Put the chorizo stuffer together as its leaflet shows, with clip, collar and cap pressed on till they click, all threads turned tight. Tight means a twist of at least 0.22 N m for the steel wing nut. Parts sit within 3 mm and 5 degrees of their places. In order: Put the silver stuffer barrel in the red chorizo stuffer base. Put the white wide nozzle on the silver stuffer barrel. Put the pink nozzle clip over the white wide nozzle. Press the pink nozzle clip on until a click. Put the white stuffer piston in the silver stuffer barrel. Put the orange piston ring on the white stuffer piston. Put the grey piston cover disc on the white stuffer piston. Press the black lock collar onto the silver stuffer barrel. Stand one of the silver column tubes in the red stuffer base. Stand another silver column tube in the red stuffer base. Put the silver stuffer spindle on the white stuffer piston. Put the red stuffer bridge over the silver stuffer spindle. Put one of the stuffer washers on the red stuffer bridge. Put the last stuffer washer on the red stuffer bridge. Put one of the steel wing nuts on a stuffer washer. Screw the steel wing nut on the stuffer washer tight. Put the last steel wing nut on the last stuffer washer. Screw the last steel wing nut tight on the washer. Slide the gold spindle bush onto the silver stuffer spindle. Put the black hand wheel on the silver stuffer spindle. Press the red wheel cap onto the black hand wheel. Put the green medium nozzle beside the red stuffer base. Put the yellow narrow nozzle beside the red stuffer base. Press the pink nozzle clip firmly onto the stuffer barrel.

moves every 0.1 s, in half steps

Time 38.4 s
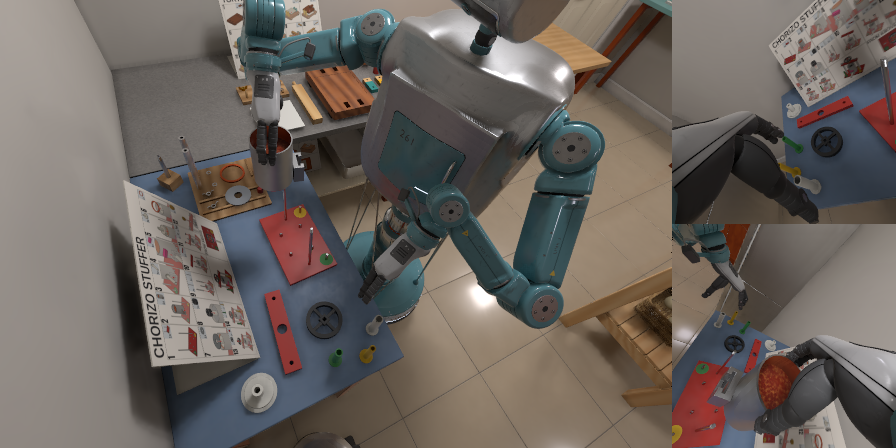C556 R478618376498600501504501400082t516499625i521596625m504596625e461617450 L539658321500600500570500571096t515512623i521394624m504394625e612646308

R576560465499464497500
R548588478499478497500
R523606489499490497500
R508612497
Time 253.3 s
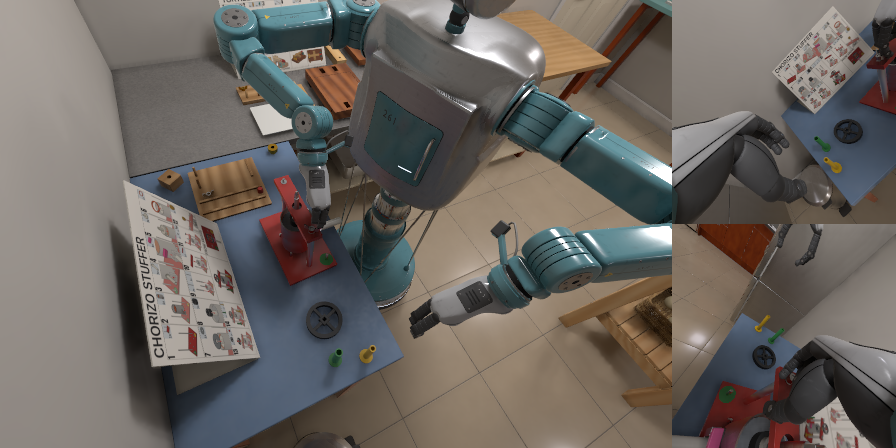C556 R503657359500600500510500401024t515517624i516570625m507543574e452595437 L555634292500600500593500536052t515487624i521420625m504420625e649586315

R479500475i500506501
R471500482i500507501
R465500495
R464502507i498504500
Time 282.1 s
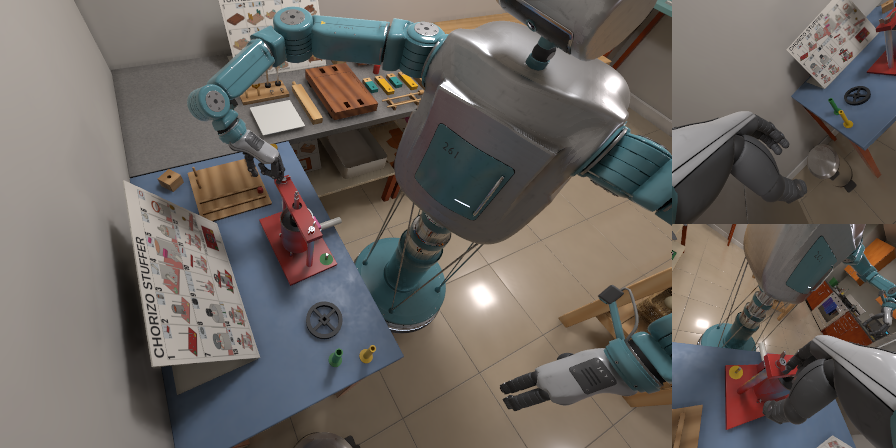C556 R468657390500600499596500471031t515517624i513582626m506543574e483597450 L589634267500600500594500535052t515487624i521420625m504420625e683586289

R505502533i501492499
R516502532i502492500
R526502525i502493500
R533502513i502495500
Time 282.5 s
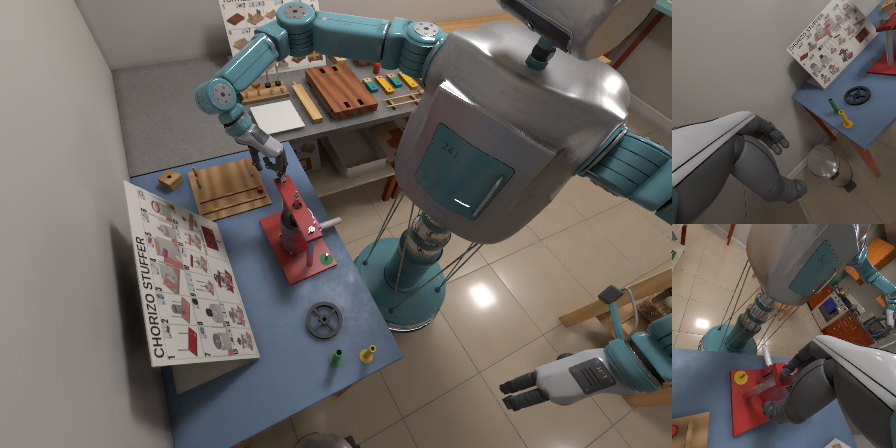C556 R471657395500600499595500470026t515517624i514572625m506543574e484597456 L589634267500600500594500535052t515487624i521420625m504420625e682586289

R537504502i502499500
R531504486i501502501
R524504476i501505501e498494490
R512504468i500506501
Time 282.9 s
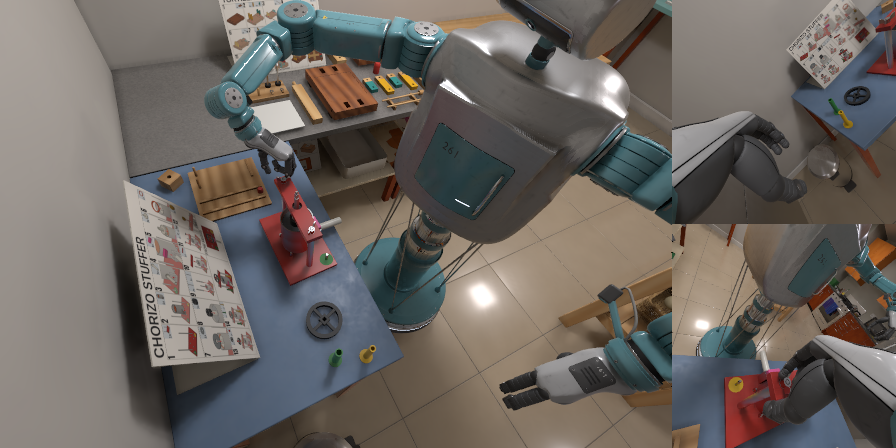C556 R476657392500600500596500471025t515517624i517571625m506543574e484597457 L589634267500600500594500535052t515487624i521420625m504420625e682586289

R500502467i499507500
R486500469i499506500
R476500476i498505500
R470500488
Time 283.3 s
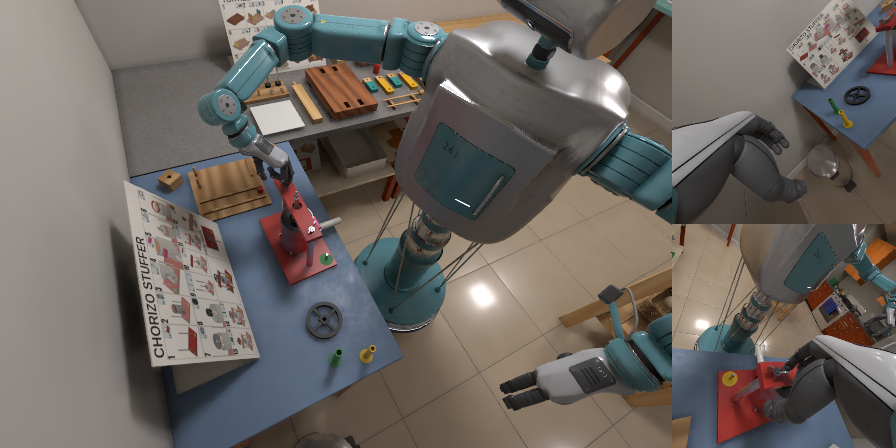C556 R473658387500600500596500471030t515517624i516580626m506543574e483597451 L589634267500600500594500535052t515487624i521420625m504420625e682586289

R469500501
R472500513i499497500
R476500522i499495500
R486502526i500493500
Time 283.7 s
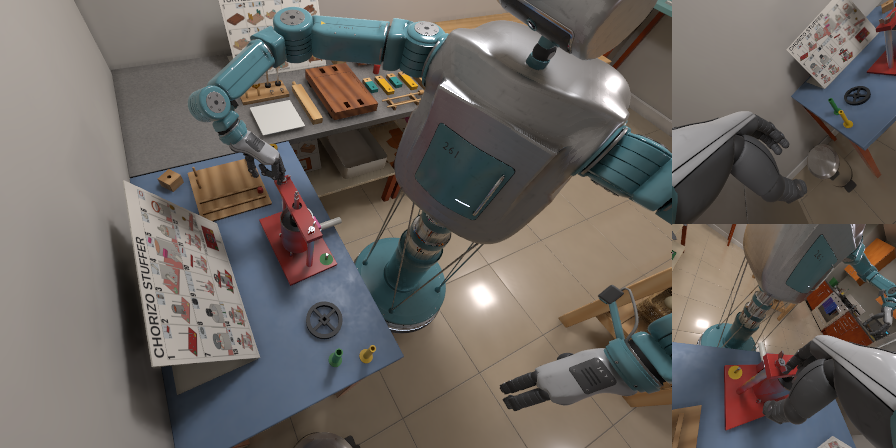C556 R468657390500600499596500471031t515517624i514582626m506543574e483597449 L589634267500600500594500535052t515487624i521420625m504420625e683586289

R497502525i501492500
R506502525i502492499
R510500522i502492499
R508502517
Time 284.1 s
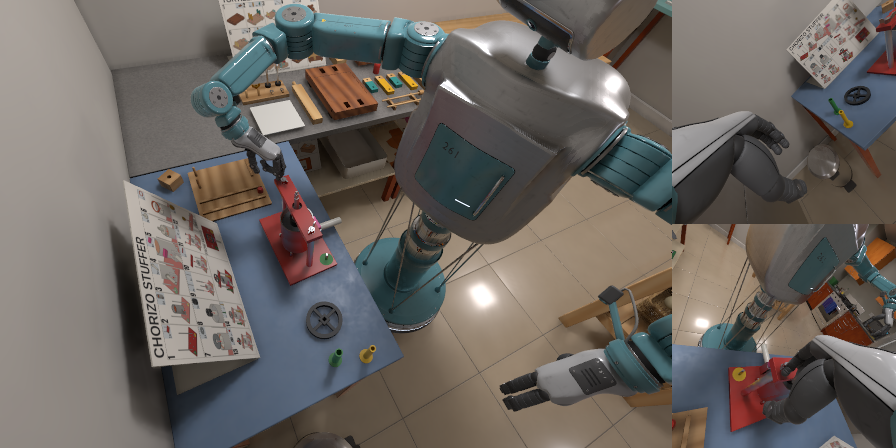C556 R469657393500600499595500470028t515517624i514577625m506543574e483597453 L589634266500600500594500535052t515487624i521420625m504420625e683586289

Ri503494500
hold
hold
Ri503495500
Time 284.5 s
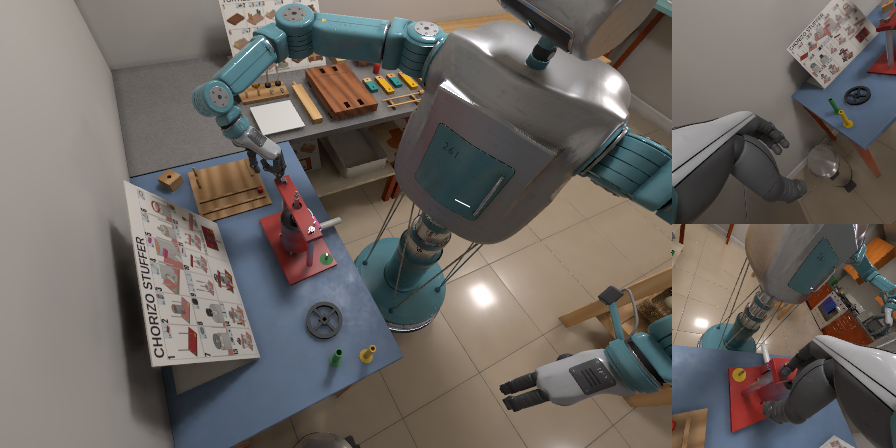C556 R469657393500600499595500470028t515517624i514576625m506543574e483597454 L589634266500600500594500535052t515487624i521420625m504420625e683586289

R499500511t500505500i502493500
R496498514504496500500t500511500i501489500
R493490515t500512500i501488500
R497474507t500506500i500496500
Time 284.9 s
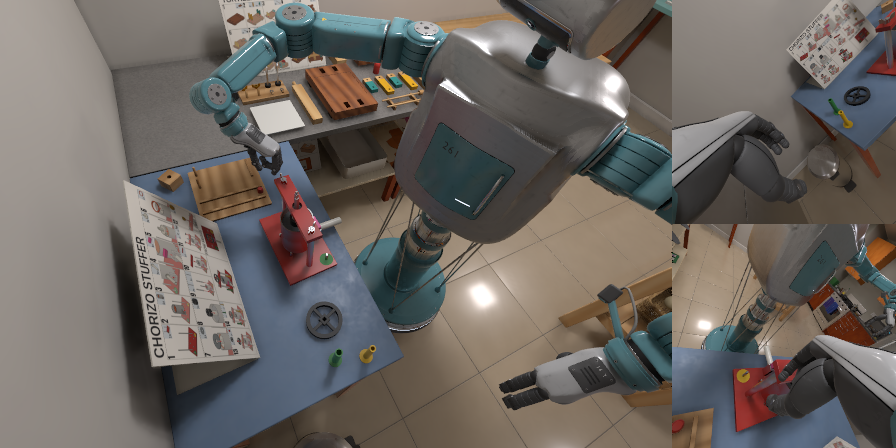C556 R468656395500600501596500471014t515526624i515566625m506543574e483597454 L589634267500600500594500535052t515487624i521420625m504420625e682586289

R516470494500486500500t500503500i500497500
R549482481500466500500i500498500e496488485
R562494476500456500500t501509497i502490497m500500498
R551500480500464500500t500501500i500499500m500501500
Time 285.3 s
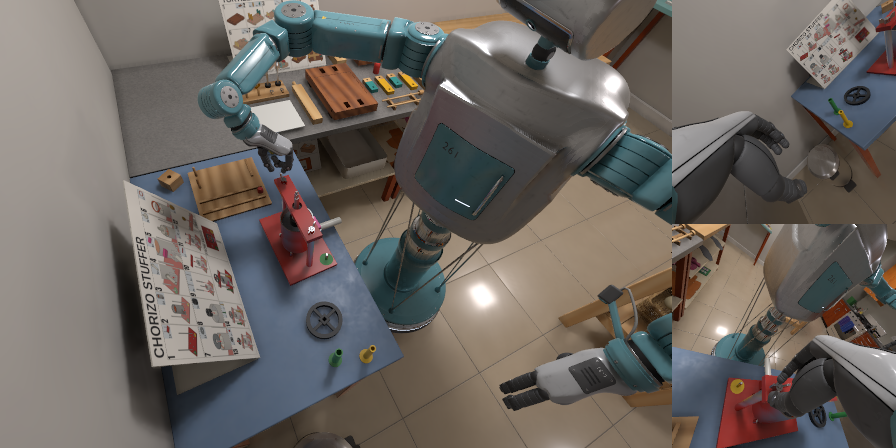C556 R477652392499600501600501493004t515533623i516559624m507543573e483595452 L589634267500600500594500535052t515487624i521420625m504420625e682586289

R532500488500478500500t501507498i501494498m500500499
Rt500497501i499504501m500500501
R503500499t500502500i500499500
Rt499496501i499505501
Ri500503501
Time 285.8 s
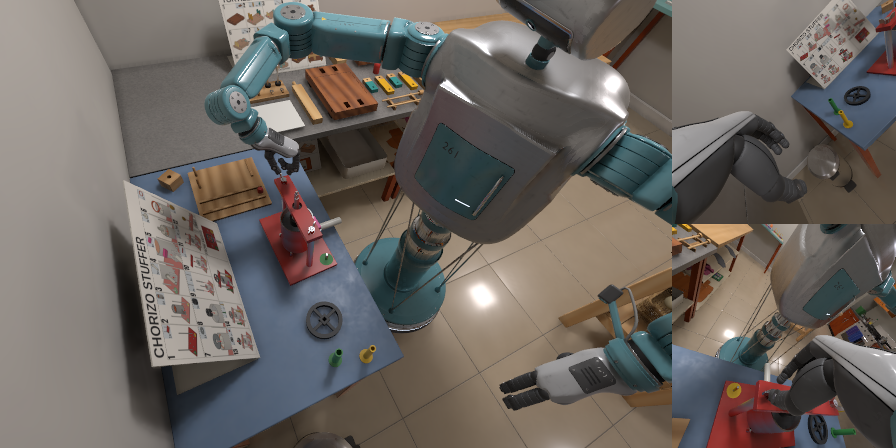C556 R479652391499600501600501500004t515533624i516560624m507543574e483595450 L589634267500600500594500535052t515487624i521420625m504420625e682586289

R500502500
R498508495i500501501
R498516490499502497500
R500520491
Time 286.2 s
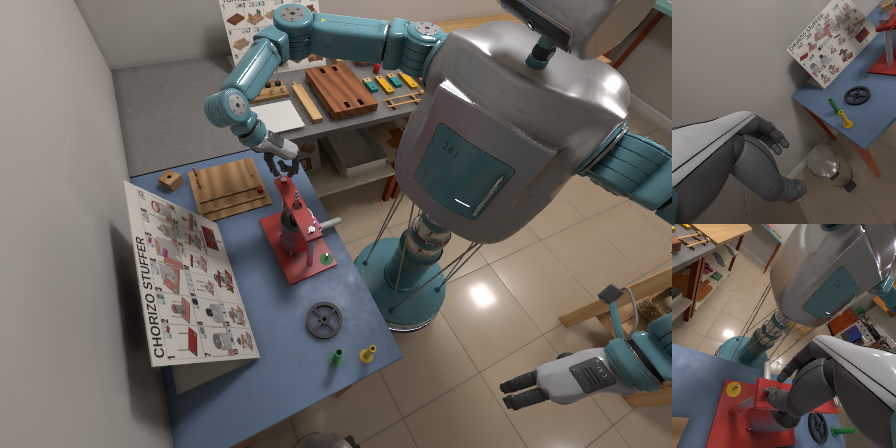C556 R479653390500600501600500499008t515530624i516563626m507543574e482596449 L589634267500600500594500535052t515487624i521420625m504420625e682586289

R500520496
R500516500
R500510500500508500500
R500504500500542500500
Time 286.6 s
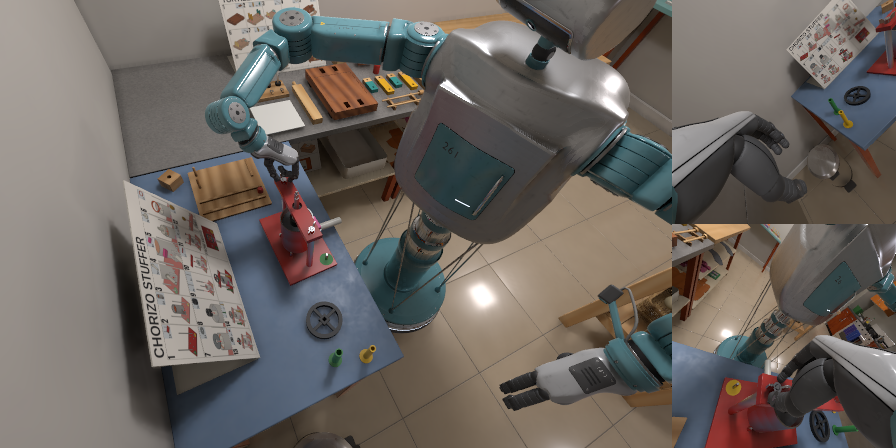C556 R479657389501600500600499498008t515530624i516563626m507543574e482597448 L589634267500600500594500535052t515487624i521420625m504420625e682586289

R499500502499582502500
R499500502499604502500e524490595
R499500502498602499500
R500498500498572499500
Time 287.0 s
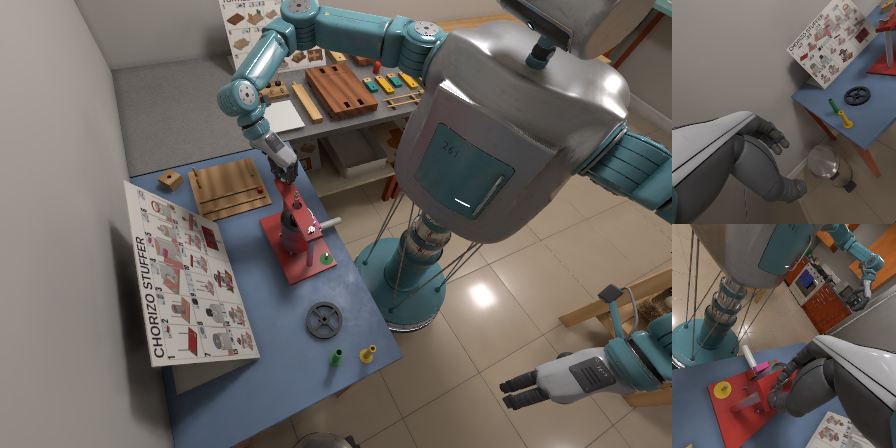C556 R479658389500600500578500437009t513529624i516564626m507543574e486596464 L589634267500600500594500535052t515487624i521420625m504420625e682586289

R501498498498540499500t502501500
R499498497498524499500i499500499
R500498500498520499500t504502500i499500499
R500498500500518500500
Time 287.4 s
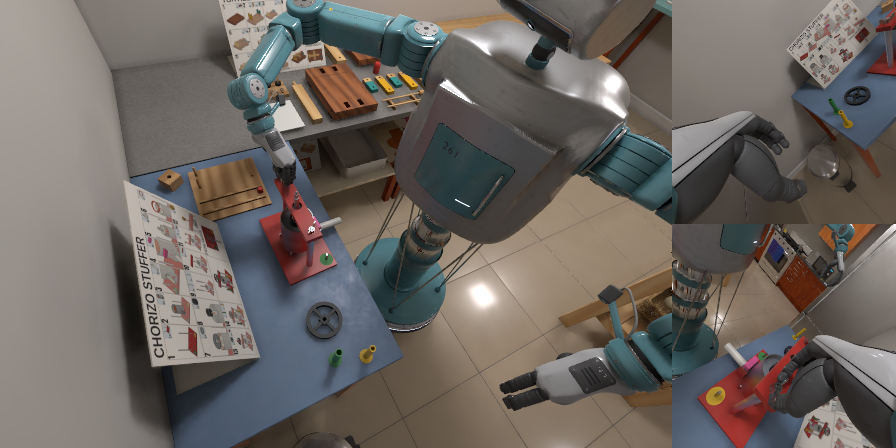C556 R479658389500600500561500421010t513529624i516564625m507543574e489596470 L589634267500600500594500535052t515487624i521420625m504420625e682586289

R498498499500520500500
R498500499500534500500t503505499i500496499m500500499
R500500500500550500500t503509498i501492498m500500497
R500498500500558500500t502512497i501489497
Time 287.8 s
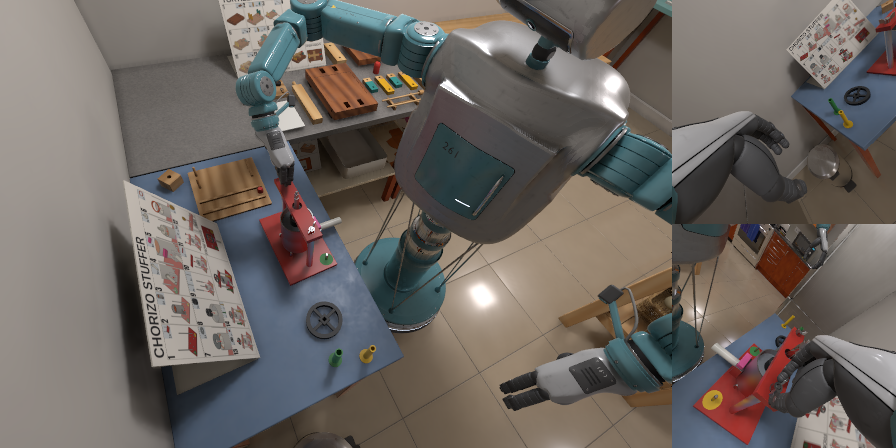C556 R479658389500600500541500409008t513530624i516563625m507544573e491595475 L589634267500600500594500535052t515487624i521420625m504420625e682586289

R498498499500556500500t503511497m500500497
R498498499499542502500i501491498m500500497
R497498501497528501500t505507498i501493498m500500497
R497498501498522499500t505506499i500494498m500500497
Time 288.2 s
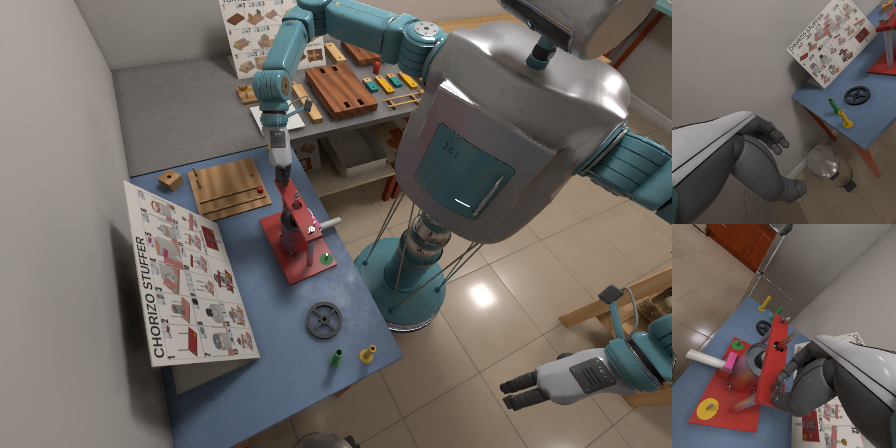C556 R479658389500600500511500401005t511532623i517561625m507544569e494595480 L589634267500600500594500535052t515487624i521420625m504420625e683586289

R497500501500520500500t505504500i500496499m500500497
R497500501500520500500t505503500i499497499m500500497
R499500502500522500500t505503500i499498499
R499500502502536501500t505502500m500500501
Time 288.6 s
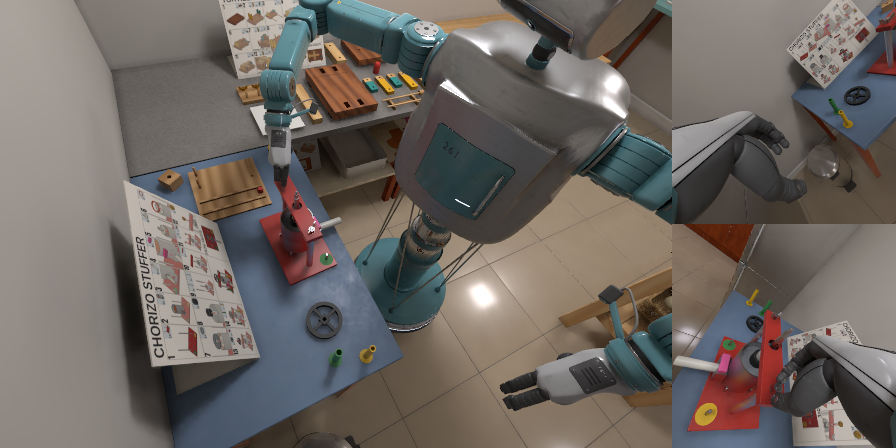C556 R479658389500600499497499400007t510531624i517562625m507544566e495595481 L589634267500600500594500535052t515487624i521420625m504420625e682586289

R497500501502550501500i499499500m500500503
R497500501500558500500t506501500m500500504
R497500503500558500500
R497500503500560500500i499499500m500500502
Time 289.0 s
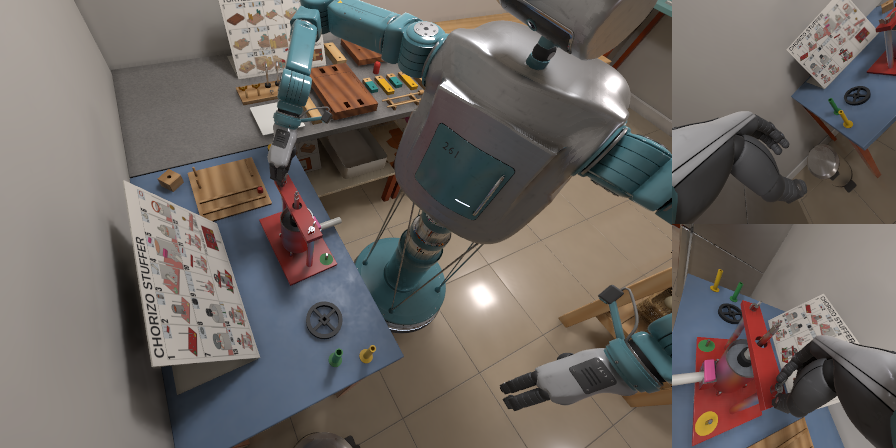C556 R479658389500600500461500408007t508531624i517562626m507544569e496595482 L589634267500600500594500535052t515487624i521420625m504420625e683586289

R497500503500560500500t507501501m500500502
R498500504500560500500
R497500503500558500500t508501501i498500500m500500502
R497500503502538501500e485500480
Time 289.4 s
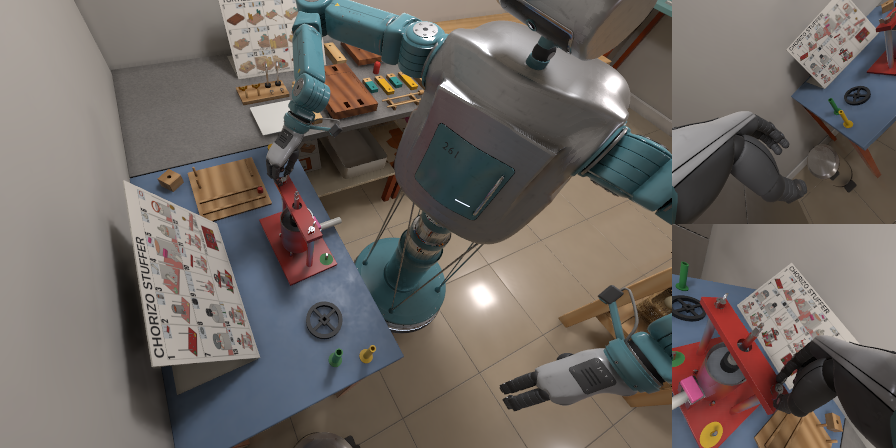C556 R479657389500600499428499430007t505531624i517562626m507544571e494596479 L589634267500600500594500535052t515487624i521420625m504420625e682586289

R496500505502518501500
Rt510500501
R497500505
hold
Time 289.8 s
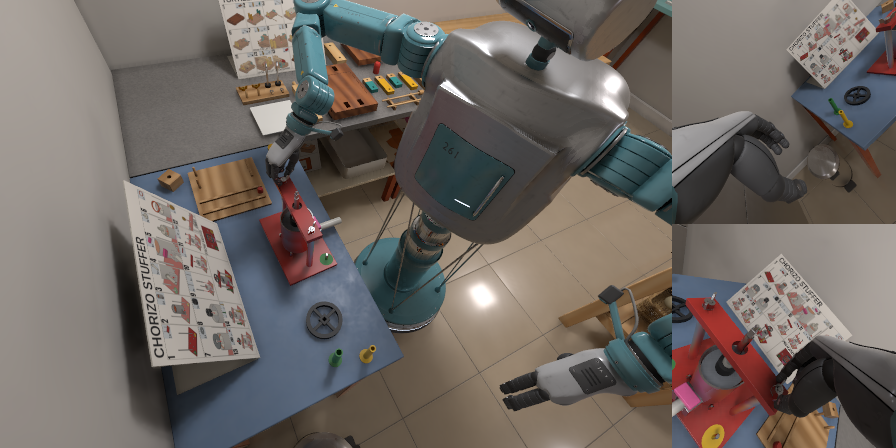C556 R479657389500600499424499435007t505530624i517562626m507544572e493596478 L589634267500600500594500535052t515487624i521420625m504420625e682586289

R497500507502490501500i499501500m499500501
R495498511504468500500t510498501i499503500
R495488511504458502500t509496501i498506500m500500502
R496474509502464501500t507494501i498505500
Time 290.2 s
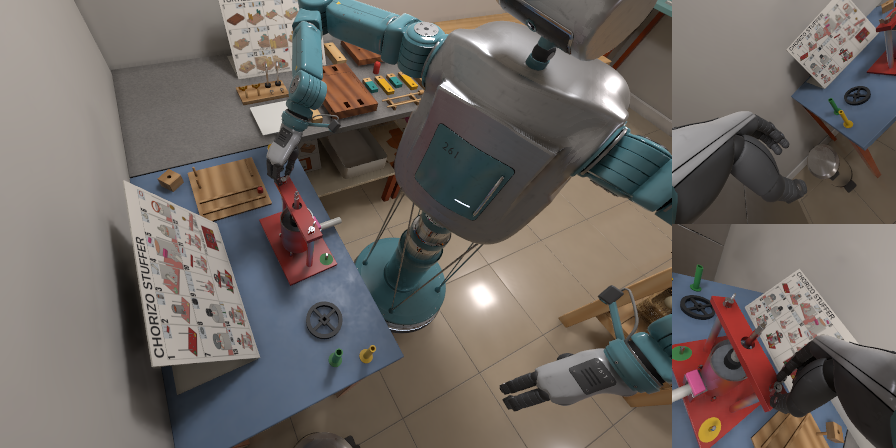C556 R479657389500600500438500422010t510529624i517565626m506544573e495595481 L589634267500600500594500535052t515487624i521420625m504420625e683586289

R494464508501478503500t506495500i498504499
R492464512
R498476510501500498500t501499500
Ri499500500
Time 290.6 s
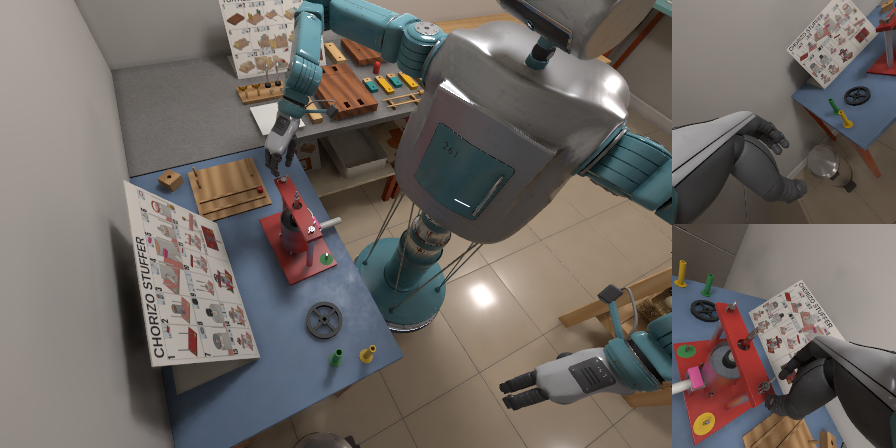C556 R478650392500600501445500416017t516525624i515569625m507544574e497594484 L589634267500600500594500535052t515487624i521420625m504420625e682586289

R500498500t499501500
hold
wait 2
Rt500496501i500505501m499500504
Rt500485502i500515502m499502519
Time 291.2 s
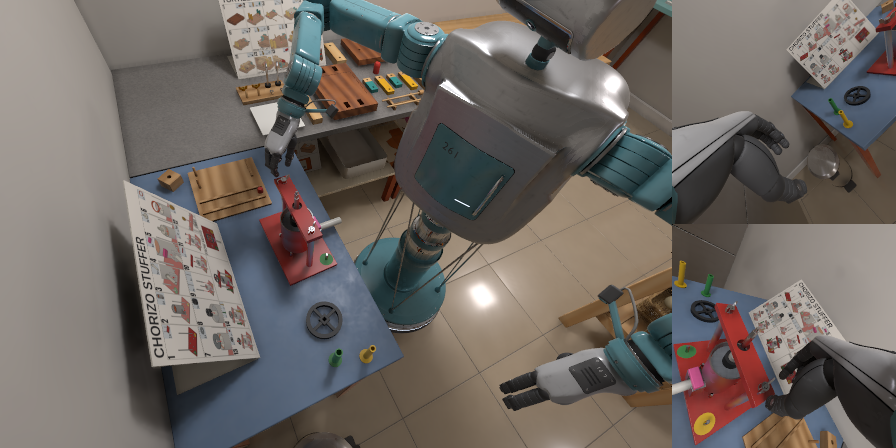C556 R478650391500600501445501416020t515523625i515572626m506543577e497594484 L589634267500600500594500535052t515487624i521420625m504420625e682586289

Rt500472501i503528501m498523542
Rt500470498i505529498m498555544
Rt500477496m498552528
Ri504509498m500537508
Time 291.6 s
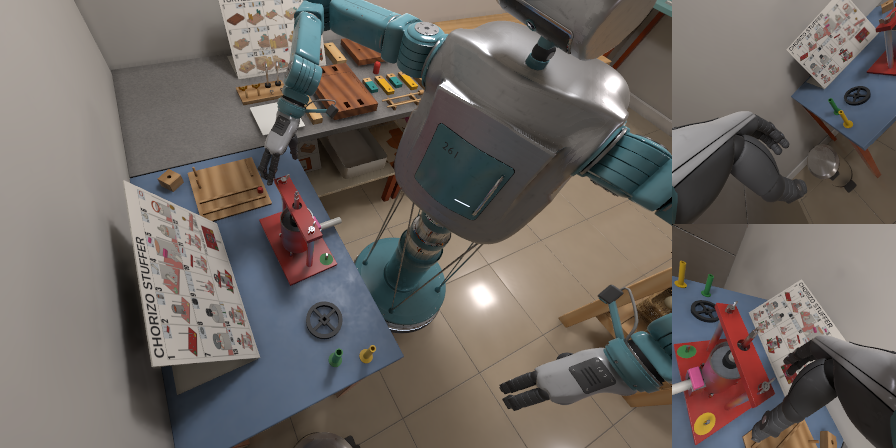C556 R478650391500600501445501416093t515491624i519602625m503594626e497594484 L589634267500600500594500535052t515487624i521420625m504420625e682586289

Rm500517500
hold
hold
hold
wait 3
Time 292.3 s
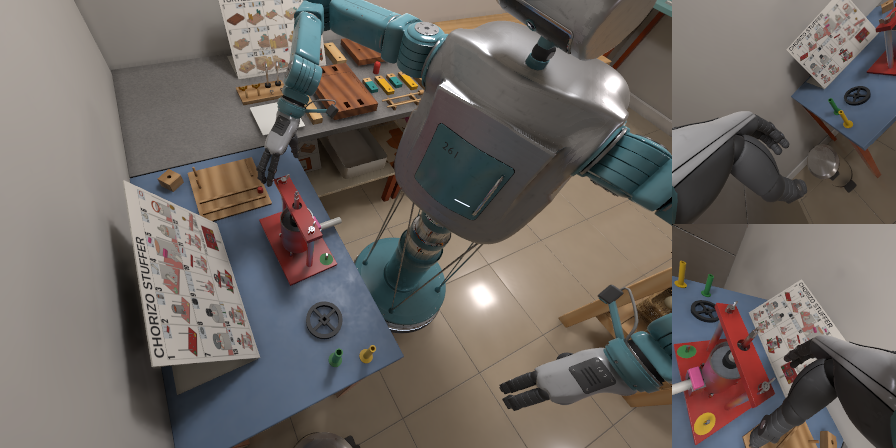C556 R478650391500600501445501416096t515487623i521606624m504606625e497594484 L589634267500600500594500535052t515487624i521420625m504420625e682586289

R485512522500508500500t500509502i500492501m500497500
R468526545500516500500t500515502i500487501m500491500
R454538567500524500500t500516501i500486501m500488500
R446544579499528502500t500511500i500488500m500488500
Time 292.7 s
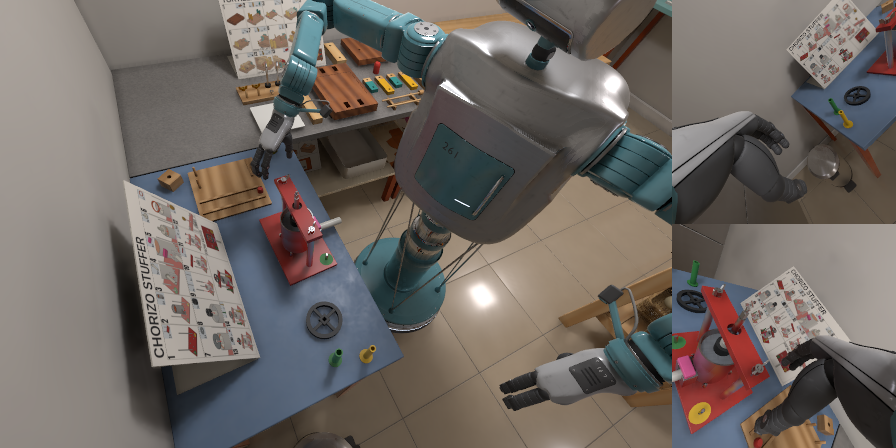C556 R473655399500600501437501422079t515501625i521593625m504597625e501594489 L589634267500600500594500535052t515487624i521420625m504420625e682586289

R444548587499530502500t500510500i500488500m500488500
R446550587500530500500t500505500i500496500m500488500e536504532 Le501500498
R454550589500532500500t500505500i500495500m500494500
R462550592500532500500t500503500m500495500
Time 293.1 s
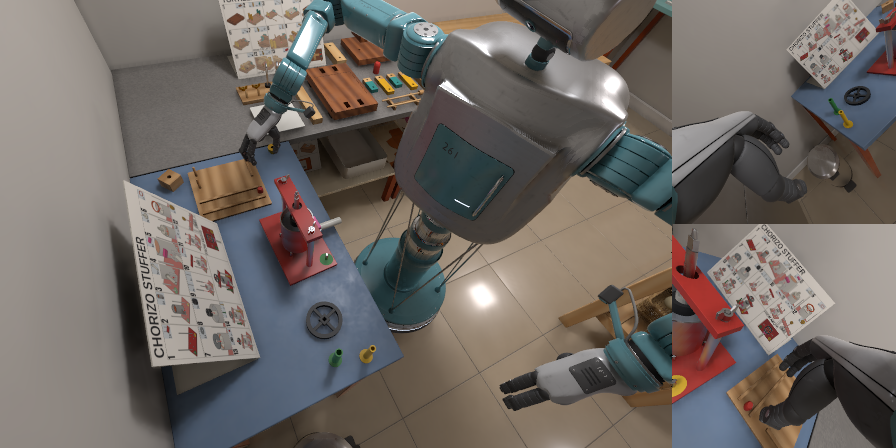C556 R462665418500600500421500438059t515510625i521583626m504584625e509594496 L589634267500600500594500535052t515487624i521420625m504420625e683586289

R474552598500532500500t500503500m500497500
R482552600500532500500t500506500i500496500m500497500
R493550600502532501500t500501500i500499500e538504527
R504550601502532501500t500504500i500497500m500498500
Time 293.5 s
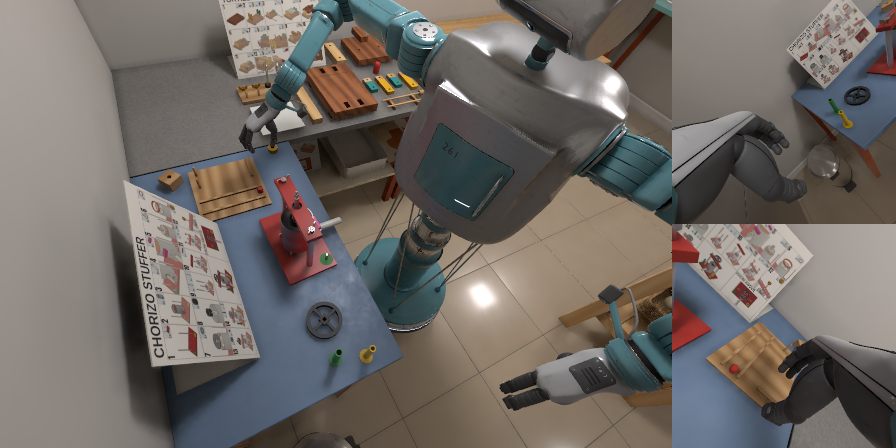C556 R458676439500600501409500458050t515515625i521579626m504581626e517593502 L589634267500600500594500535052t515487624i521420625m504420625e683586289

R511550600499532502500t500499500i500502500m501500500
R513548601500530500500
R512542589500526500500i500502500m500501500
R512538574500522500500
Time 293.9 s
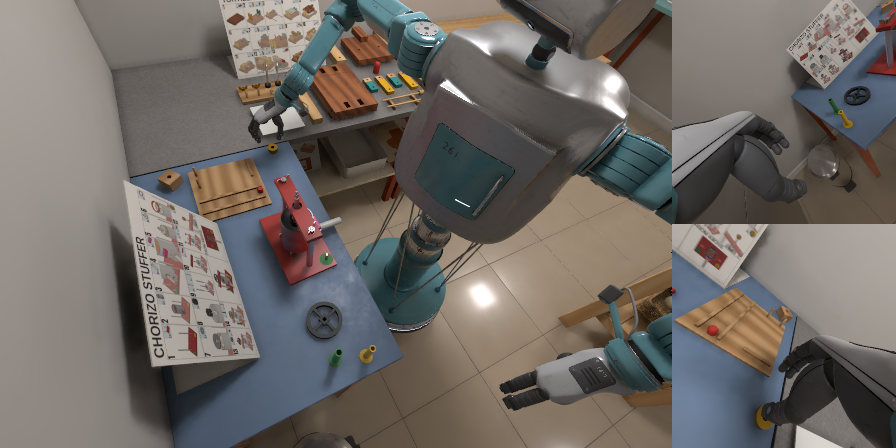C556 R460686459500600500402500478051t515514625i521580626m505580626e525594506 L589634267500600500594500535052t515487624i521420625m504420625e682586289

R508532545500514500500
R504526520500508500500
R499518506
R499512502
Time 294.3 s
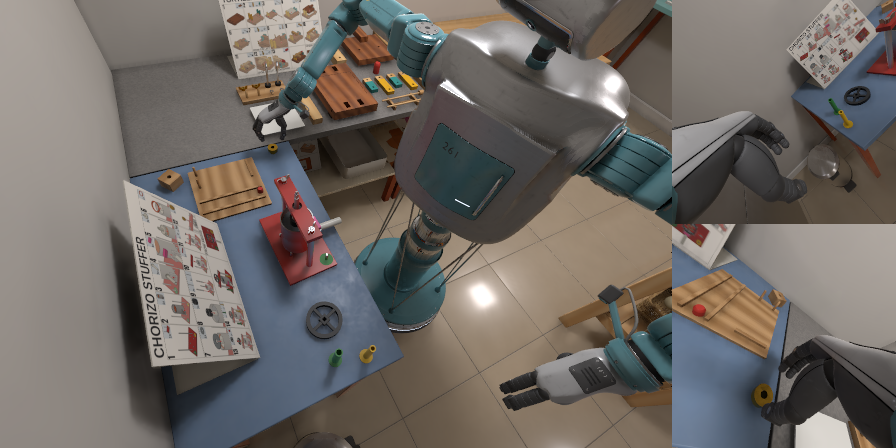C556 R461692465500600500401500486052t515514625i521580626m504581626e527597507 L589634267500600500594500535052t515487624i521420625m504420625e682586289

R500506500
hold
hold
hold
R500524500
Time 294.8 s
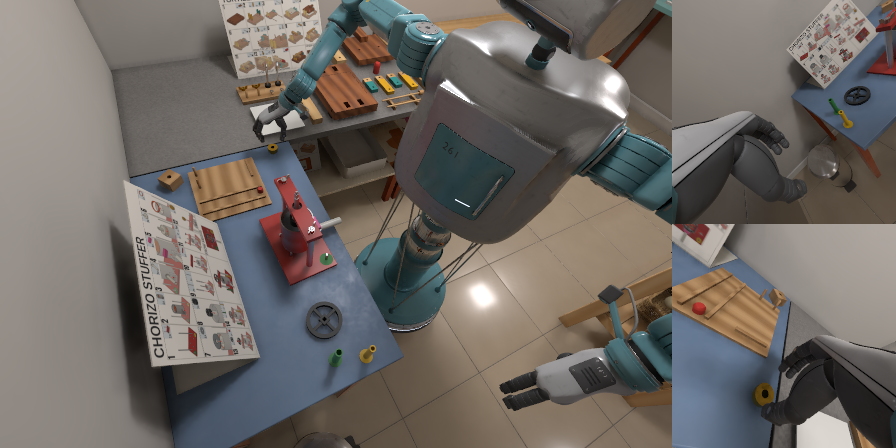C556 R461692465500600500401500486052t515514625i521580626m504581626e527598507 L589634267500600500594500535052t515487624i521420625m504420625e682586289

R500546500
R498546499500498500500
R498536499e479512488
R500524500e473492487
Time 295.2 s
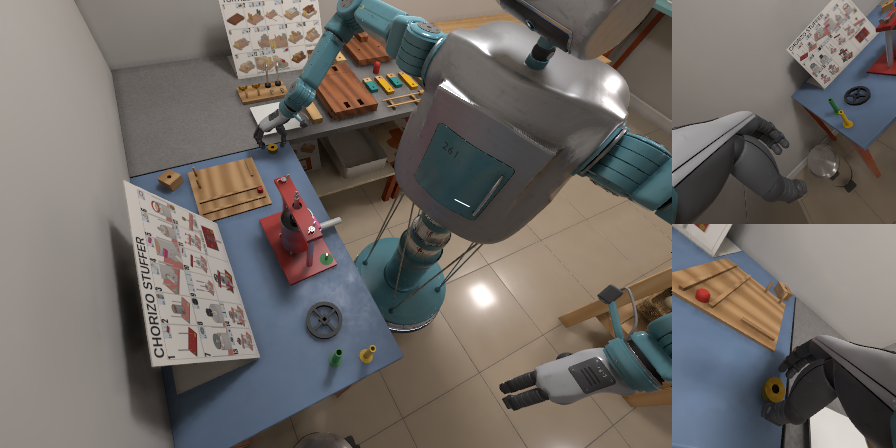C556 R461701465500600500401500485052t515514625i521580626m504581626e523602505 L589634267500600500594500535052t515487624i521420625m504420625e682586289

R500514500e473484487
Re484488492
R500502500
hold
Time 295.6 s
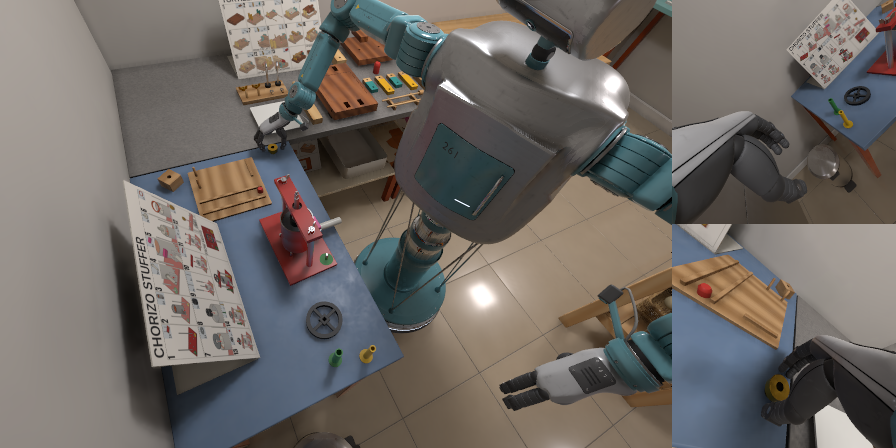C556 R461703465500600500401500485052t515514625i521580626m504581626e519600503 L589634267500600500594500535052t515487624i521420625m504420625e682586289

hold
Rt500506500i500494500m500494500
Rt500511500i500489500m500488500
Rt500512500i500488500m500488500
Ri500495500
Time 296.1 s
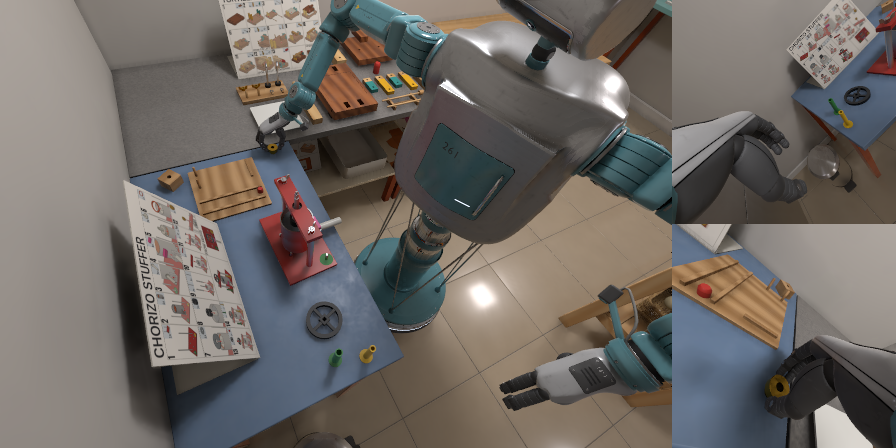C556 R461703465500600500401500485031t515524625i521570626m504569626e519600503 L589634267500600500594500535052t515487624i521420625m504420625e682586289

Rt501507498i500494499m500498499
Rt502518494i499487496m500495497
Rt503529489i499480493m500491496
Rt503529489i499480493m500490496
